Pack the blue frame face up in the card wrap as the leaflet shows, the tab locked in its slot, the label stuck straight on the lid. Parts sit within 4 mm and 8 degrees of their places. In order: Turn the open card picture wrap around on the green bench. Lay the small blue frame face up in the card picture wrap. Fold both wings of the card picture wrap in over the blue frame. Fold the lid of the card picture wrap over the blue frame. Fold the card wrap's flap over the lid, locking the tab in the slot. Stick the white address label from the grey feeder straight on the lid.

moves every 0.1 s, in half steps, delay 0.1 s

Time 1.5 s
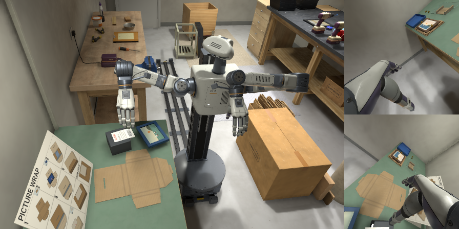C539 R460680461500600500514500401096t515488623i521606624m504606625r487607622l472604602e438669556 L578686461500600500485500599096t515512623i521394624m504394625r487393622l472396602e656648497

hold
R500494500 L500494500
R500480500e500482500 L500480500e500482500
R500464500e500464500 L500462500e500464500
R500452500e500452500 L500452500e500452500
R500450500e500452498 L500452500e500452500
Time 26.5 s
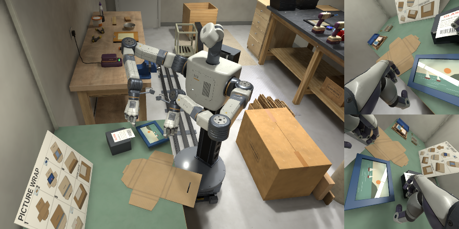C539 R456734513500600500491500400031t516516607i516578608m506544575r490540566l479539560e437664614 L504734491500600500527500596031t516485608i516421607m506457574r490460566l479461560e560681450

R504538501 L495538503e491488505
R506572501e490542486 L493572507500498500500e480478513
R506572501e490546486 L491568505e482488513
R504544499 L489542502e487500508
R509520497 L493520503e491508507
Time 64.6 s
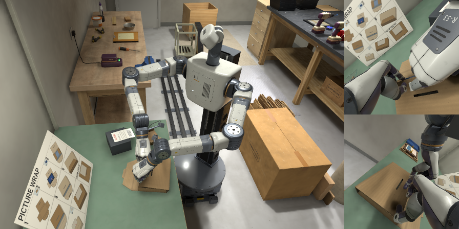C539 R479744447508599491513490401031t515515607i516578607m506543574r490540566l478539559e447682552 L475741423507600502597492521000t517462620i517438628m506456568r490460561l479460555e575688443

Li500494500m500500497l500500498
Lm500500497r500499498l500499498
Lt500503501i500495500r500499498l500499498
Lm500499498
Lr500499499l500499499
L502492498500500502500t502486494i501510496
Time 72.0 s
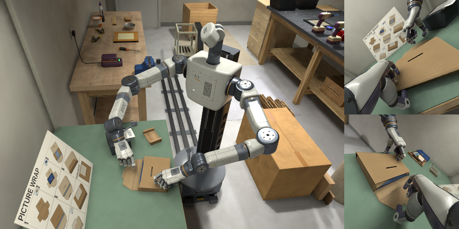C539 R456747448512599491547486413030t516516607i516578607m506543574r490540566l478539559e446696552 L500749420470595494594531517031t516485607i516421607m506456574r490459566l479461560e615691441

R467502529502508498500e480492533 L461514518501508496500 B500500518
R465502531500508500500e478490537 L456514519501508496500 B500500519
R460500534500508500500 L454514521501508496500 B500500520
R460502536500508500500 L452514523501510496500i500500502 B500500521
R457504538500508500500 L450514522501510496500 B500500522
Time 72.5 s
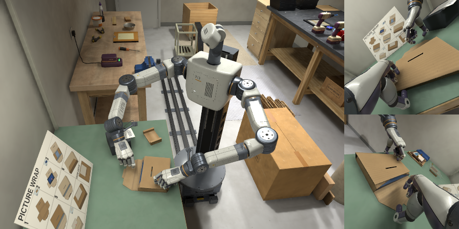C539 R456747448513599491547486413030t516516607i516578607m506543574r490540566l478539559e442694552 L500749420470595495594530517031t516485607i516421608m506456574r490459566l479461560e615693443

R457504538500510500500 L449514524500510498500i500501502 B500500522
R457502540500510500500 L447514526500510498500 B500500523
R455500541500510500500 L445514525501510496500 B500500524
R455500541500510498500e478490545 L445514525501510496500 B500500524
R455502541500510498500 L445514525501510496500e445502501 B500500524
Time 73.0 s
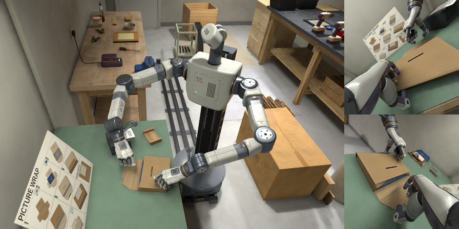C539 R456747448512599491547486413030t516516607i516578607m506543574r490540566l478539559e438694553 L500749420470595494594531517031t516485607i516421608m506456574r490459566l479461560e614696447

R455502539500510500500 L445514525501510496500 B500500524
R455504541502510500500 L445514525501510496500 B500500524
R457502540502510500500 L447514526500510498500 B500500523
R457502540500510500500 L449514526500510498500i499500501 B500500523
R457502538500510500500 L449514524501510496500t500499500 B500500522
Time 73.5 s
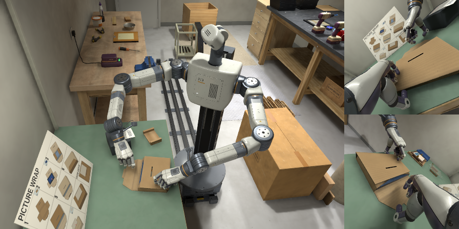C539 R456747448513599491547486413030t516516607i516578607m506543574r490540566l478539559e435693552 L500749420470595494594531517031t516485607i516421608m506456574r490459566l479461560e613697451

R460502536500510500500 L452514523501510496500i499501501 B500500521
R460502534500508500500 L452514523501510496500 B500500521
R464502533500508500500 L454514521501508496500 B500500520
R465502531502508500500e490490537 L458512520501508496500e456502507 B500500518
R467502529502508498500e490490535 L463512518500508498500e461502506 B500500517
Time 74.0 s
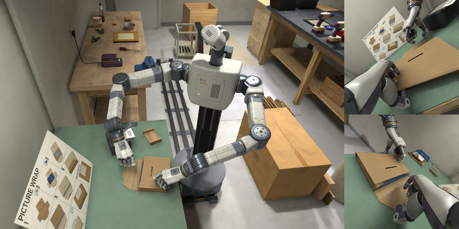C539 R456747448512599491547486413030t516516607i516578607m506543574r490540566l478539559e433692552 L500750420470595494594530517031t516484607i516421607m506456574r490459566l479461560e611700455

R470502525500506498500e491490529 L465514517502506498500 B500500516
R474504524500506500500e492496527 L467514515502506498500 B500500514
R476500520500506500500 L472512512501506496500 B500500512
R479502517 L476512510t499501499 B500500511
R482502513500504500500 L478512509501504496500 B500500509
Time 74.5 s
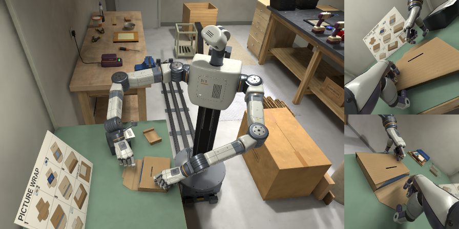C539 R456747448513599491546486413030t516516607i516578607m506543574r490540566l478539559e432690552 L500750420470595495594531517031t516484607i516421608m506456574r490459566l479461560e610701459

R486502512 L483512507i499502501 B500500507
R489502508 L489512504 B500500505
R493502503 L491512503500502498500 B500500503
R496502501 L496512501
R498502500500502500500
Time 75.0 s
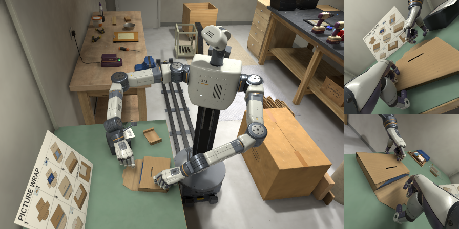C539 R456747448513599491547486413030t516516607i516578607m506543574r490540566l478539559e431690552 L499750420470595494594530517031t515485607i516422607m506456574r490459566l479461560e609701460

hold
Lt501500500
hold
hold
R497502495500486502500 L500502500500496500500
R493504491497472504500 L500502500500492500500
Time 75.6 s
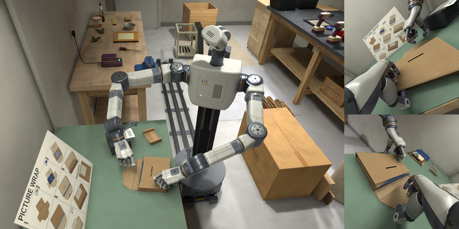C539 R456747448512599491547486413030t516516607i516578607m506543574r490540566l478539559e431690553 L499750420470595494594531517031t516485607i516422607m506456574r490459566l479461560e609701460

R494504489497464504500 L500504502500488498500
R495504491497462504500 L502504502500488498500i499500501
R497506491497462504500 L502504502500488500500
R497510491498464502500 L502506502500488500500i499500500
R496516489498464502500 L501506504500484498500
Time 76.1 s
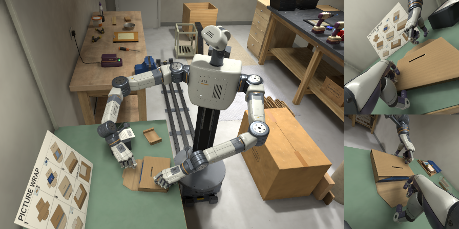C539 R455748446512599492572486433030t516516607i516578607m506543574r490540566l478539559e434693545 L500749420470595491591532526031t516485607i516422608m506456574r490459566l479461560e611698459

R497524491497468504500 L501508506500484498500e501470496
R501526492498478502500 L499508506500488498500i500501500e498478498
R505524495 L497510506500492498500e494490499
R507514497 L489510506500494498500e489500502
R504506499 L481510507502496498500t501499499i500502500e477502502
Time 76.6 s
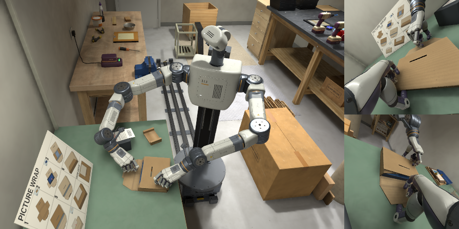C539 R455753444513599493584485448031t516516607i516578607m506543574r490540566l478539559e438697536 L500750421471595488588532535032t515485607i516421607m506456574r490459566l479461560e611693459

R504504501 L474510508503498496500
R504504499t501500500 L472510508503498494500t502498499
L479514507504500490500
Rt502502499 L489516504506500489500t505497499i500503501
R505506497 L493516505
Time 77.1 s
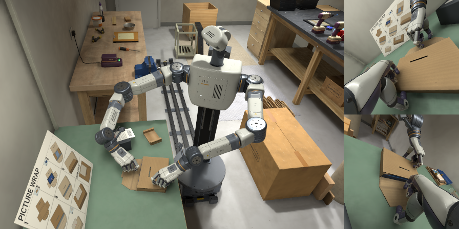C539 R455753445512599493584486448033t515514608i516578607m506543574r490540566l478539559e437697537 L497750421475596489589528537033t513486608i516420606m506456574r490459566l479461560e607692459

Rt502503499e500494500 L493516507503500494500t506496498
Rt502503499 Li500504503
Lt507496498
Rt502503499 Lt507496497
Li500505503
Rt503504498 Lt508495496
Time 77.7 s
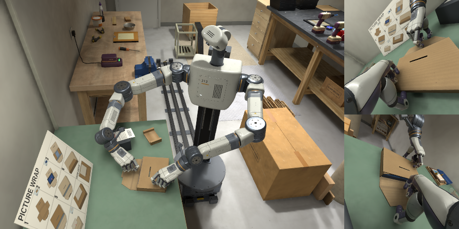C539 R455753445512599493584486448032t515514607i516578607m506543574r490540566l478539559e437696537 L497750421476596489589526537033t513486608i516420606m506456574r490459566l479461560e606691459

hold
Li500506503
R509504495 L489514504505498495500t509495495
L486506502505498493500i500507503
R511504496 L482504501
Rt503503498 L477504502
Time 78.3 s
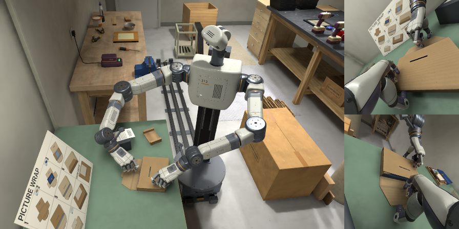C539 R455753445512599493584486448031t515515607i516578607m506543574r490540566l478539559e437696537 L497750421477597490589526537033t514486609i516420607m506456574r490459566l479461560e606691459

R513504496 L477506506505498495500t508495494
L474508508i499506502
L476510510t508494493
L482516511
R511504494 L488520510
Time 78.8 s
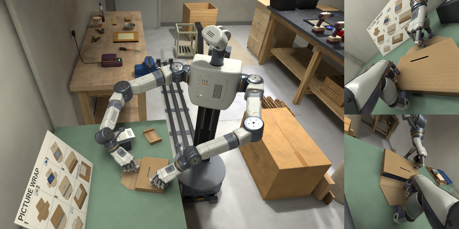C539 R455753445511599493584486448031t516515607i516578607m506543574r490540566l478539559e437696537 L496749420478597490590524537032t514485609i516421608m506456574r490459566l479461560e604691460

R507504493t503504498 L494522511t509494492
L494522509i500507501
R507504495 Lt508495493
L490520509i500510501
Lt508497494i501511501
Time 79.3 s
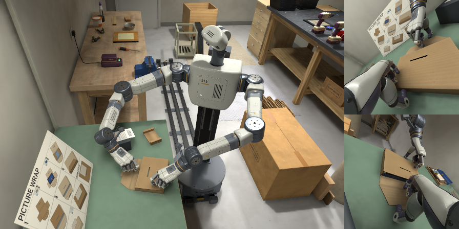C539 R455753445512599493584486448031t516515607i516578607m506543574r490540566l478539559e437697537 L497750420477597490590525536031t515483607i515418608m506456574r490459566l479461560e605692460

Li501512500
Rt502503497 Lt508498494
Li501513500
R509504495500502500500 Lt507498495i501513500
R509504497500508498500t501503498 Lt507499495
R510502500500512498500 Li501514500
R512502500500510498500
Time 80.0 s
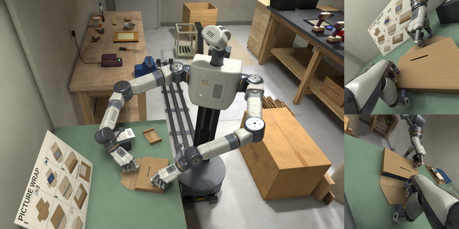C539 R454753445511599492583486445030t516516607i516578607m506543574r490540566l478539559e437696537 L497750420477597490590525537030t515483607i516419607m506456574r490459566l479461560e605692459

R514502498 Lt507499496i501514500
R514496498t504502498 Li501514500
R516488499
R516480499 Lt506499496i501513500
R519476497t505502498
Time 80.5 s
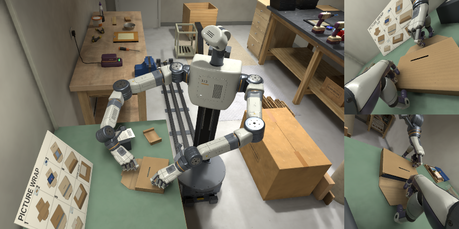C539 R455752446511599492581486443030t514516607i516578607m506543574r490540566l478539559e436696540 L496750420477597490589525537030t515484607i516422607m506456574r490459566l479461560e605692459

R519476495
R521476495499500496500t505501498
R523476496497500491500
R523474496496500489500t506501498
R525478496494502489500 Li501511501
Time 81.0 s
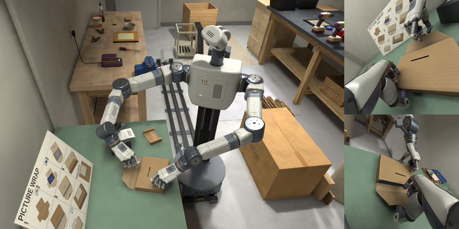C539 R457745446514599490581483444031t515516607i516578607m506543574r490540566l478539559e435694541 L496750420477597490589525537030t515484607i516422607m506456574r490459566l479461560e605692460

R523482498494502489500 Lt506499496i501510501
R523488498494500489500
R514490498493500491500t501499499 Lt504499496
R494500499t497498501 Li500508501
R480514499500502498500t496497501
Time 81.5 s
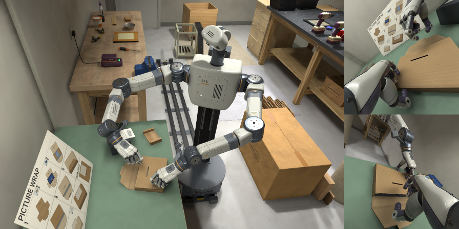C539 R462740445521596485579474445028t520518606i516578607m506543574r490540566l478539559e435695543 L496749421477597490589525537029t518484607i516424607m506456574r490459566l479461560e604692460

R474524500502502502500 Lt501500496i500507501
R472526499503500505500t498499500e501496492
R459530493505498505500 Li500506501
R450534486505496505500 Lt501500497
R456532471503492505500 Lt500500497i500505502
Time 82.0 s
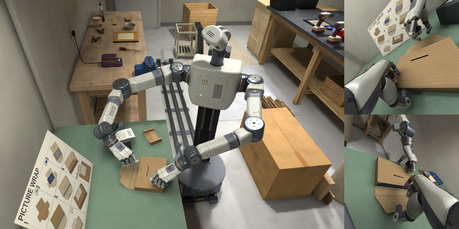C539 R454746445519597487580477445031t516515607i516578607m506543574r490540566l478539559e435695542 L496749421477597490589525538029t518484607i516424607m506456574r490459566l479461560e604692460

R472524461502488502500
R489512470 Li500504502
Lt499500497
R496504497 Lt499501497
Li500503502
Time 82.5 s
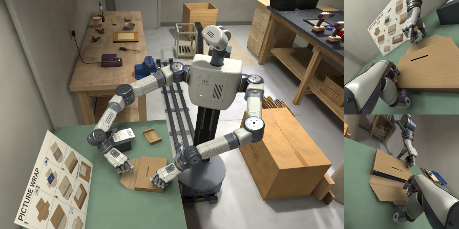C539 R450749440518598489583479449031t516515607i516578607m506543574r490540566l478539559e441697531 L496749421477597491589525538029t517484607i516424607m506456574r490459566l479461560e604692460

Lt499501497i499502502
hold
Li499501502
hold
Lt499502497
Li499500502
Li499500503
R494504497 Li499499503
hold
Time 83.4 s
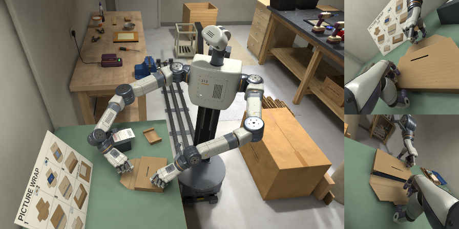C539 R450749440518598489583479449031t516515607i516578607m506543574r490540566l478539559e441697531 L496749421477597491589525538028t516483607i516424607m506456574r490459566l479461560e604692460

R496504497 Li499498503
Lt500502498
Li499497503
hold
R494504499500498500500t501512499i501488500 Li498496504
R490506498500496500500
R487506496500496500500i501488500
R487508494500496500500t501506500i501495500 Li498495504
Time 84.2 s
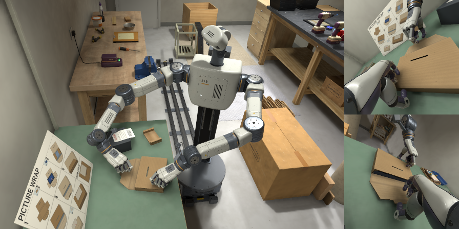C539 R449750440518598489584479450018t516524606i517569608m506543574r490540566l478539559e441698530 L496749421477597491589525538028t516483607i516423607m506456574r490459566l479461560e604692460

R487508494i501497500
R489508494t500499500i500497499
R491508494t500502498i501490496m500500498r500500498l501500499 Lt500502500i498494503
R491508494t500500499i500499500m500501500r500500501l501500500
R491510494500498498500t501508497i501494497m500500499r500500499l500500499 Li498494503
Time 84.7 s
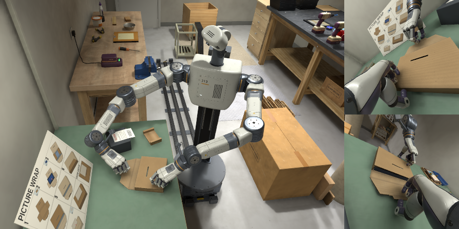C539 R447751439518598489585479452009t517529606i518562607m506543574r490540566l479539559e443698527 L496749421477597491589525538029t516483607i516423607m506456574r490459566l479461560e604692460

R489512494t500500501i499505502m500500501r500500501l500500501
R491514492499500496500m500500501
R497514495
R505512497498500498500
R513508496500500500500 Li498495504
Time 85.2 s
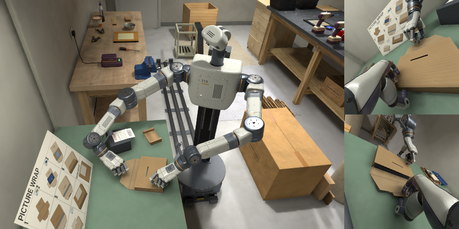C539 R445753438520597489585477452008t517531606i518563607m506544574r490540566l479539560e445699524 L496750421477597491589525538031t516484607i516422607m506456574r490459566l479461560e604692460

R513508496505500509500
R509508495513500522500
R507508495518500529500 Li498494504
R507510495519500532500t501501500e502470490
R507510495518500529500e504472488
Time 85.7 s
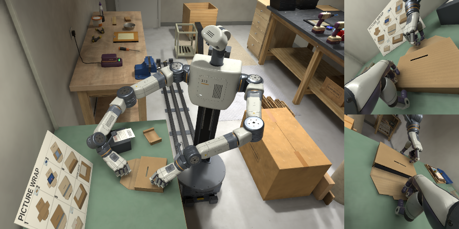C539 R447754438508600495587490451010t516529607i518563607m506544574r490540566l479539560e444697525 L496749421477597491589525538030t516484607i516422607m506456574r490459566l479461560e604692460

R507510495514500525500t502502499i500501502e504478487
R507512497511500518500t502503498
Rt502504497 Li498494503
Rt502505496i499503504
Rt502506495i499504504
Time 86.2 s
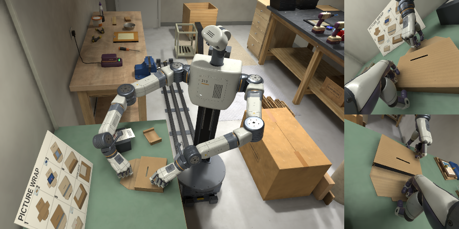C539 R447754438490599505586511451011t517527609i518561606m506544574r490540566l479539560e445692523 L496749421477597491589525538031t516484607i516422608m506456574r490459566l479461560e604692460

Ri499505505
Rt503506495
Rt503507494
Ri499505505
Rt503507494i499506505
